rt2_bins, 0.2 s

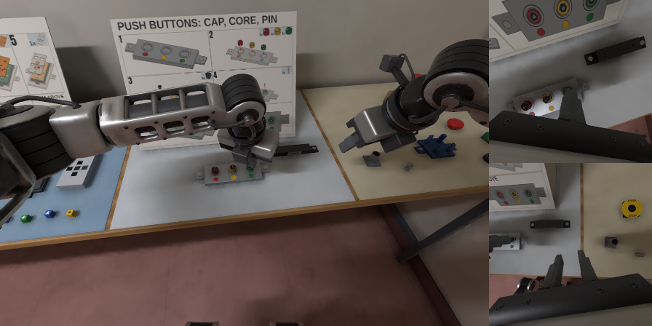R 442 -220 117, 39 14 -91, 34 -94 0, 29. L 461 -17 39, 24 -10 -97, -39 -92 0, 0. Base. Head 0 50. Camera 117 0 445, 64 0 -77, 0 -100 0

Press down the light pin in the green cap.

0 128 128 128 128 128 128 189 126 141 134 128 128 128 255 128 128 128 128 128
